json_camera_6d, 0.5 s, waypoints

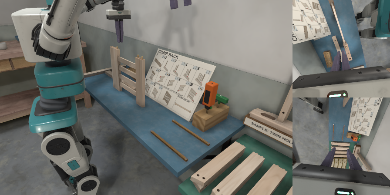R 109 -296 579, 21 88 42, 80 -40 45, 48. L -157 -342 1103, -1 87 49, -89 21 -40, 6. Base. Camera 563, 1 -87 -49
{"right": {"position": [0.109, -0.296, 0.579], "rotation": [-0.562, -0.247, 0.790, 0.802, -0.399, 0.445], "gripper": 0.048}, "left": {"position": [-0.157, -0.342, 1.103], "rotation": [0.456, 0.439, -0.775, -0.890, 0.213, -0.403], "gripper": 0.006}, "base": [0.000, 0.000, 0.000]}

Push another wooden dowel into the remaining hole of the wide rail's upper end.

{"right": {"position": [0.109, -0.296, 0.579], "rotation": [-0.562, -0.247, 0.790, 0.802, -0.399, 0.445], "gripper": 0.048}, "left": {"position": [-0.085, -0.304, 1.267], "rotation": [0.455, 0.440, -0.774, -0.890, 0.215, -0.402], "gripper": 0.020}, "base": [0.000, 0.000, 0.000]}
